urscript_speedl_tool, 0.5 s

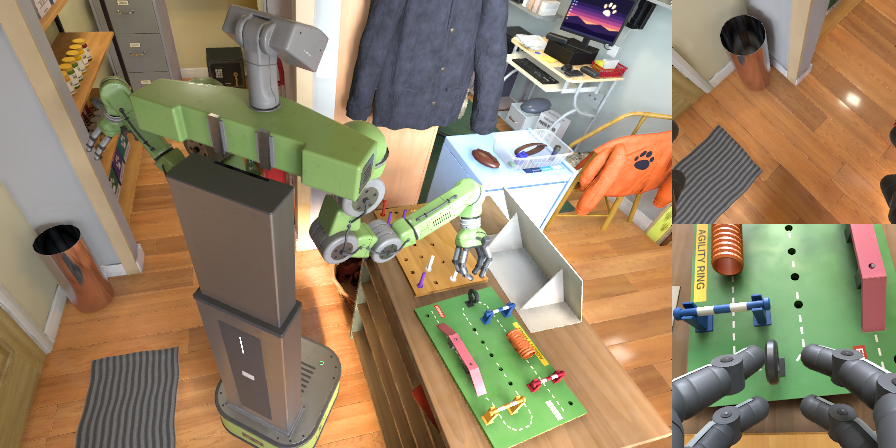R 485 943 763, 17 83 -54, -96 2 -27, 21, tips 18 -19 147, 18 19 147, -18 18 147, -18 -18 146. L -698 779 1128, -41 87 28, 56 0 83, 126, tips 18 74 147, 18 -74 147, -18 -74 147, -18 74 147. Base. Camera 1093, 4 70 71, 100 -6 0

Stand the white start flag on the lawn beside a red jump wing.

speedl(in_tool([-0.123, -0.027, -0.030, 0.25, 0.03, -0.43]), a=5) # right
rq_move(211) # right
set_thumb([0.000, 0.000, 0.000]) # right
set_index([0.000, 0.000, 0.000]) # right
set_middle([0.000, 0.000, 0.000]) # right
set_ring([0.000, 0.000, 0.000]) # right
speedl(in_tool([0.001, 0.001, 0.001, 0.00, 0.00, 0.00]), a=5) # left
rq_move(0) # left
set_thumb([0.000, 0.000, 0.000]) # left
set_index([0.000, 0.000, 0.000]) # left
set_middle([0.000, 0.000, 0.000]) # left
set_ring([0.000, 0.000, 0.000]) # left
set_base([0.000, 0.000, 0.000])
